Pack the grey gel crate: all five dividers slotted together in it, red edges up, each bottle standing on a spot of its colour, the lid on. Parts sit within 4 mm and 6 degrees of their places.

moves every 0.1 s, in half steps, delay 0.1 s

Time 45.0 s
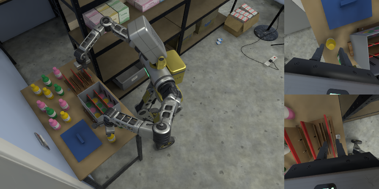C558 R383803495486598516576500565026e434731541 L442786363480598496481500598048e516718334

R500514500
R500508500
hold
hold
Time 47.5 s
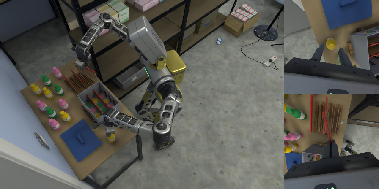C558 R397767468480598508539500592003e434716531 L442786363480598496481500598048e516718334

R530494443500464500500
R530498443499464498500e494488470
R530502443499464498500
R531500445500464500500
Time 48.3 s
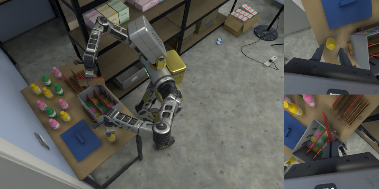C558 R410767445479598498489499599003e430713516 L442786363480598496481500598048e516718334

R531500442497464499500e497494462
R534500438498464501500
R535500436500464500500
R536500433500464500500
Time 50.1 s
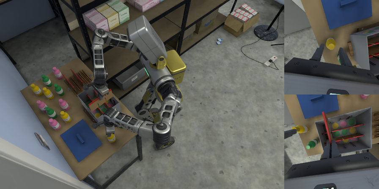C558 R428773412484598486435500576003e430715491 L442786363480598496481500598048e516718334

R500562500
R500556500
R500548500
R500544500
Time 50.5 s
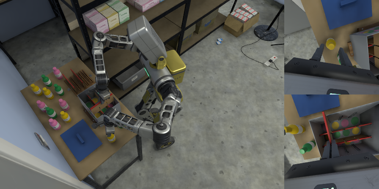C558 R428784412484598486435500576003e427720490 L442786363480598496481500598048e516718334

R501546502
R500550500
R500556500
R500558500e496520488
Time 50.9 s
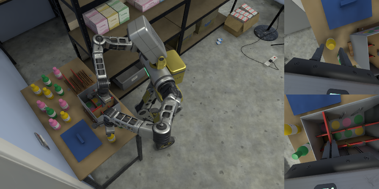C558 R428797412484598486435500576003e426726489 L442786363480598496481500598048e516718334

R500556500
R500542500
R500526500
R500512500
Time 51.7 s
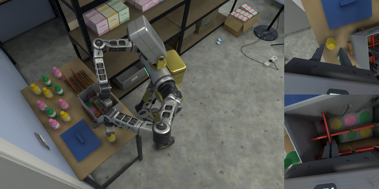C558 R428805412484598486435500576017e425729487 L442786363480598496481500598048e516718334

hold
R500496500
R500476500
R500452500
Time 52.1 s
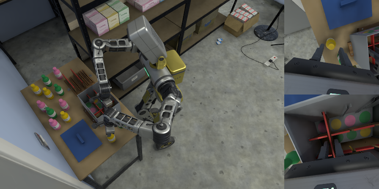C558 R428803412484598486435500576020e425728487 L442786363480598496481500598048e516718334

R498426501
R497406504
R495396507500504500500
R487400515502508499500
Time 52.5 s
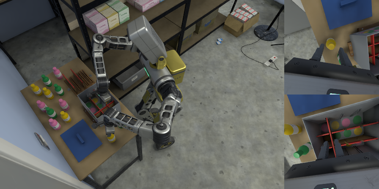C558 R427784413483598486436500577020e427720491 L442786363480598496481500598048e516718334

R467430537502518499500
R449464559500528500500e503480552
R443488566500534500500
R449498563500538500500
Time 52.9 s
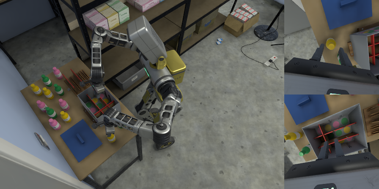C558 R418774423482598490451500587020e428715501 L442786364480598496481500598048e516718334

R451500558501538502500
R453500554500536500503
R455500554500536500500
R457502553500538500500
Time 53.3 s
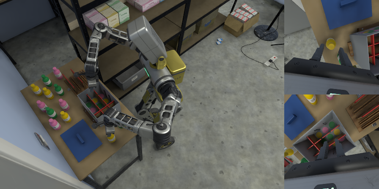C558 R408774436480598495478500598023e428716510 L442786363480598496481500598048e516718334

R458500550500538500500
R458500550500536500500e505496524
R460502549501536502500
R461504548501536502503
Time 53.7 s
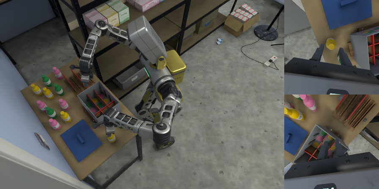C558 R398774447479598501506500600023e429716516 L442786363480598496481500598048e516718334

R460508549500536500500
R460512549500538500500
R461516551500538500500
R459518552500536500500
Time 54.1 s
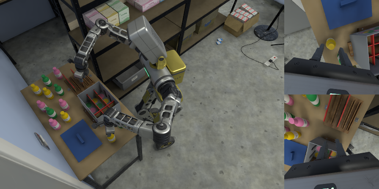C558 R390776458480598507534500594026e429718520 L442786363480598496481500598048e516718334

R457518553500536500500
R455520554500536500500
R452522557500536500500
R452526560500536500500e498512510
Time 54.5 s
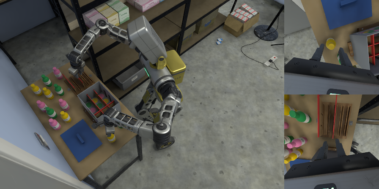C558 R380781470483598512559500581026e428722523 L442786363480598496481500598048e516718334

R451534562500534500500
R452542560500530500500
R465548542500520500500
R482544522501510502500
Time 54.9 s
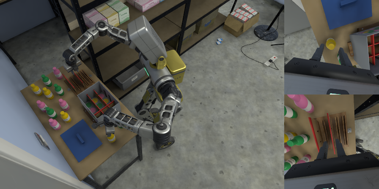C558 R369791482487598515575500566026e427726525 L442786363480598496481500598048e516718334

R493526508
hold
hold
hold
hold
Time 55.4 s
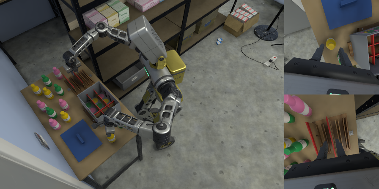C558 R369793483486598516576500565026e427728525 L442786363480598496481500598048e516718334

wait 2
R500512500
R500528500
R501540502
R501544502
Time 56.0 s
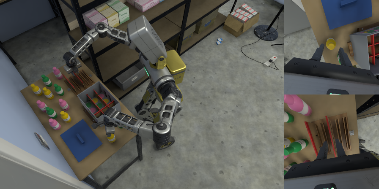C558 R369798483486598516576500565026e426730525 L442786363480598496481500598048e516718334

R501536502
R500524500499498498500
R500516500
R499508498500500500500
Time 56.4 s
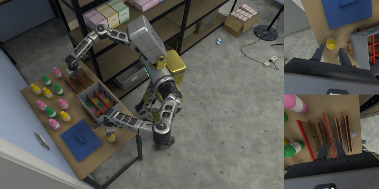C558 R369804483487598515575500566026e426733524 L442786363480598496481500598048e516718334

hold
R500502500
R500502500500500500474
hold
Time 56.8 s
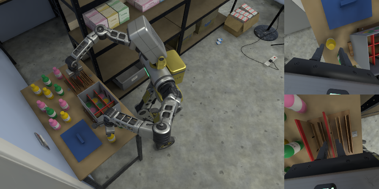C558 R369805483487598516576500566015e426733524 L442786363480598496481500598048e516718334

hold
hold
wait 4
R500496500
R500482500
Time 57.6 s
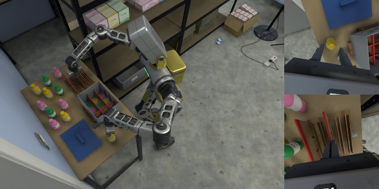C558 R369805483487598516576500566003e426733524 L442786363480598496481500598048e516718334

R502462499
R509438491500496500500
R517422480500490500500e511456499
R528418466500480500500e510458497
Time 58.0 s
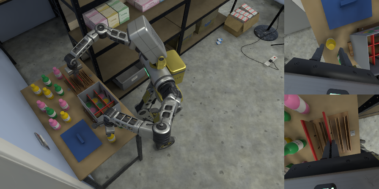C558 R370795482486598515574500567003e427727525 L442786363480598496481500598048e516718334

R539424452502472499500e511462495
R541432448502468499500
R539438449500466500500
R537444453499464498500
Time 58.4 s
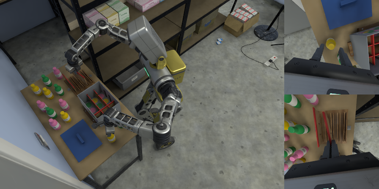C558 R379777470482598512555500583003e429720524 L442786363480598496481500598048e516718334

R536450455499464498500
R534462456500466500500
R533472459500466500500
R531482460500464500500
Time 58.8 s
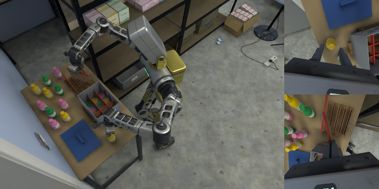C558 R387768461480598507531500595003e430716522 L442786363480598496481500598048e516718334

R531492460500464500500
R531498460500466500500
R531500460499466498500
R533500459499464498500
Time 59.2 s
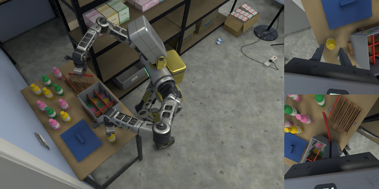C558 R393767453479598502508500600003e430715519 L442786363480598496481500598048e516718334

R533502459500464500500e499494485
R533500459500466500500e501492484
R533500459500466500500e498496483
R535500458498466501500e497498481
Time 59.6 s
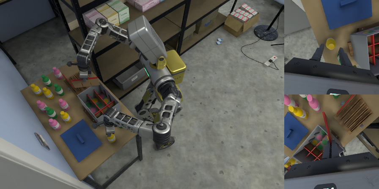C558 R402767443480598496477500597003e430714515 L442786363480598496481500598048e516718334

R534500456500466500500
R538500454499464498500
R539500452499464498500
R542500450500466500500
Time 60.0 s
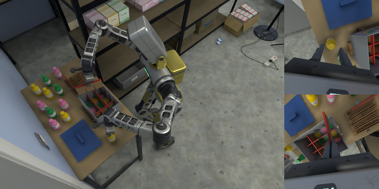C558 R409767434482598491455500589003e429714510 L442786363480598496481500598048e516718334

R542500450500468500500
R536500455498474501500
R528502466500482500500
R515502481
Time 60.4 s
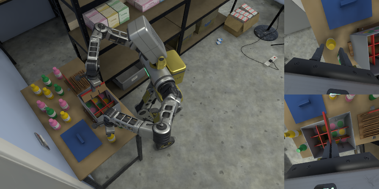C558 R417767424484598487436500577003e428714503 L442786363480598496481500598048e516718334

R504500496500498500500
hold
hold
R500500500
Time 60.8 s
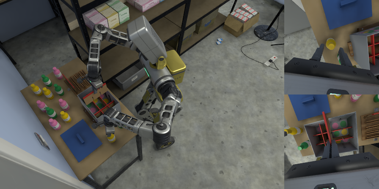C558 R419767422484598487435500576003e428714502 L442786363480598496481500598048e516718334

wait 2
R500524500
R500546500e494512501
R498560501e493518499
R500562500
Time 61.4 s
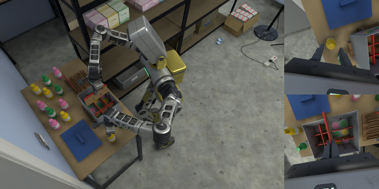C558 R418775423484598487435500576003e427717502 L442786363480598496481500598048e516718334

R500558500
R500548500
R501544502
R500544500
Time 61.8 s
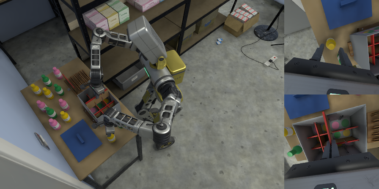C558 R419787423484598487435500576003e425722501 L442786363480598496481500598048e516718334

R500550500
R500558500
R500560500
R500556500
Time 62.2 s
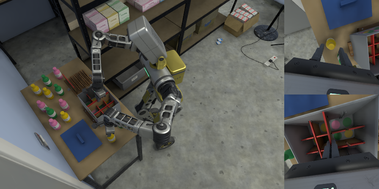C558 R418799423484598487435500576003e424728500 L442786363480598496481500598048e516718334

R500542500e496514493
R500524500
R500512500
hold
